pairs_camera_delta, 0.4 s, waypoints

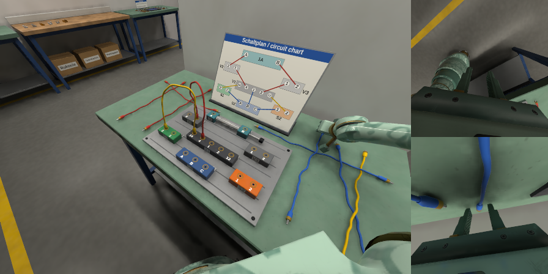R 546 -27 671, 35 -2 94, -87 -37 32, 37. L -454 162 285, 1 67 74, -10 -74 67, 34. Base. Head -15 47. Camera 497, 0 -68 -74

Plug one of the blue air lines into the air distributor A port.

R: position x=+0 y=+7 z=+8 rotation rx=+0.0 ry=+0.0 rz=+0.0 | base forward=+0 left=+0 turn_left=+0.1
